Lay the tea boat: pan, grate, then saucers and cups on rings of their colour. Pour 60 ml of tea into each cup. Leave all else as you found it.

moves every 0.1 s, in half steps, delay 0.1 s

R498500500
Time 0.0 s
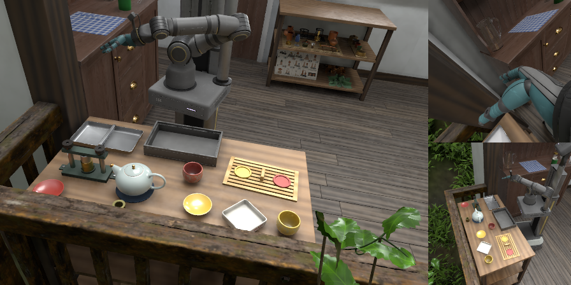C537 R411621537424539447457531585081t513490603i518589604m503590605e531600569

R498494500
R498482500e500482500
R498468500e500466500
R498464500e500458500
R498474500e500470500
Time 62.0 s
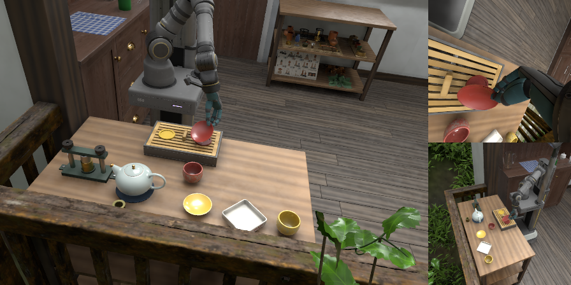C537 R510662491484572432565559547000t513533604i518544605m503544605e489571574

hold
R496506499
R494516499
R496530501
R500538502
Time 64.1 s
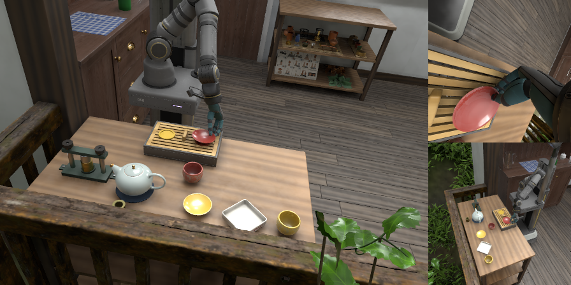C537 R513675494484572432565559548001t511532604i518544604m504546606e493575571

R502490502t500498500i500503500m500503500
R502492500t500495500i500507500m500506500
Rt501494500i500508501m500507500
Ri500507501
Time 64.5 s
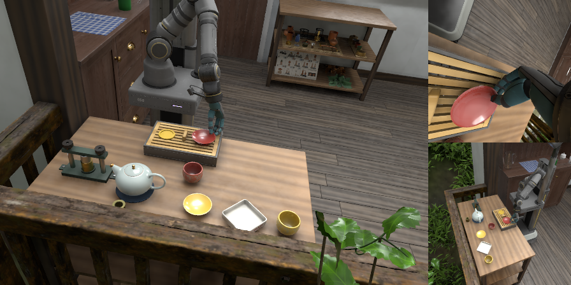C537 R513674495484572432565559548007t511529604i518547604m504550605e493574572

R498498500t501497500
Ri500502500
hold
R498498500i500501500
R502492502
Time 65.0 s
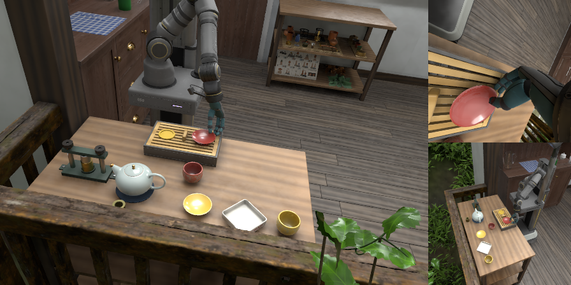C537 R513673495484572432565559548018t512524604i518555605m504555605e493574572

R505484505
R513468510e478484515
R518450515e467478517
R514428512e454472522
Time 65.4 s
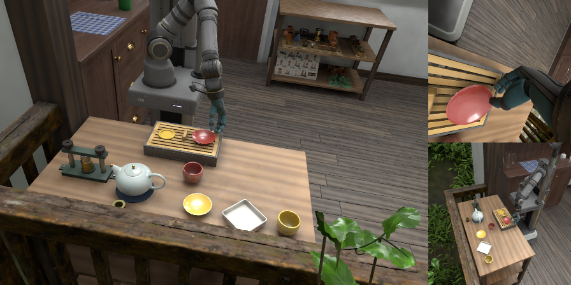C537 R515670496484572432565559548018t512524604i518555605m504555605e491573574

R507412507e452474527
R494400501e456480536
R482398501e462486541
R463422505e466490539
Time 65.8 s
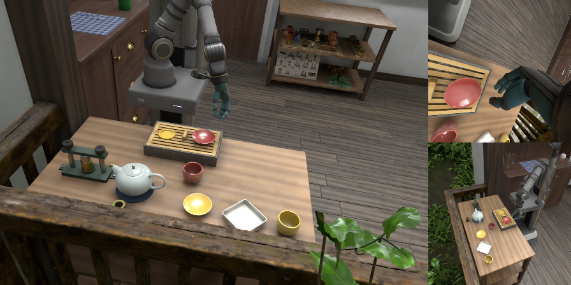C537 R516654498485572432565559548019t512524604i518555605m504555605e483568579

R450452507e477496535
R451480505
R463492505
R480498501
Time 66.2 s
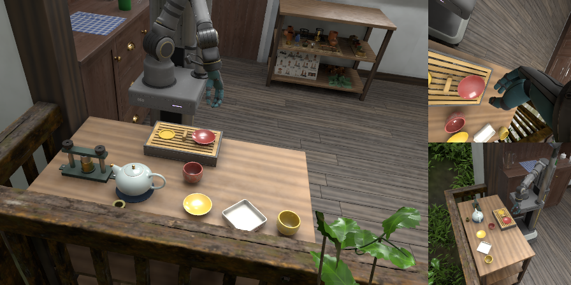C537 R509646499485572432565559548019t512524604i518555605m504555605e478567585

hold
hold
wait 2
Re485492492
hold
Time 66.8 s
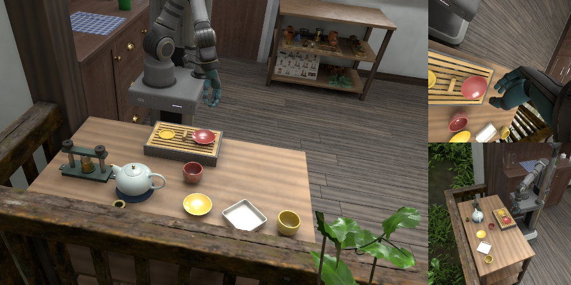C537 R507646499484572432565559548019t512524604i518555605m504555605e478567586

hold
hold
hold
B500503500
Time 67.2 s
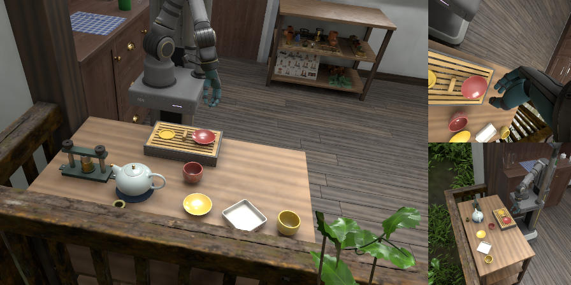C537 R507646499484572432565559548019t512524604i518555605m504555605e476566585

B500511500
B500523501
B500535501
B500545502
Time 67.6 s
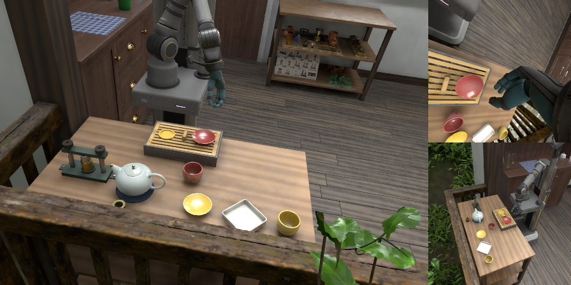C537 R513645498485572432565559548019t512524604i518555605m504555605e480566584

B500553502
B500560502
B500566502
B500569502
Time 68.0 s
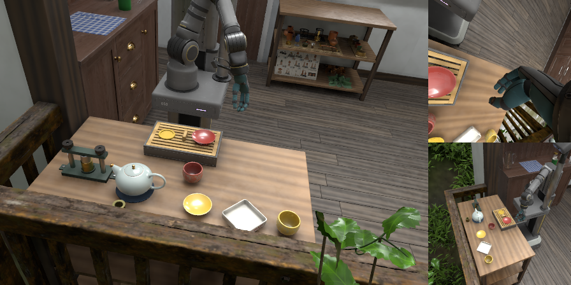C537 R536645495485572432565559548019t512524604i518555605m504555605e501566581

B500570502
B500569502
B500566502
B500561502
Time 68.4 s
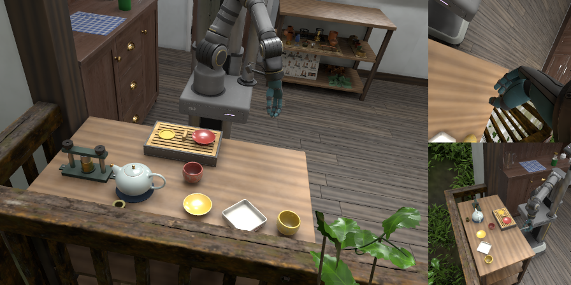C537 R565646490485572432564559548019t512524604i518555605m504555605e529566576

B500554502
B500546502
B500536501
B500525501
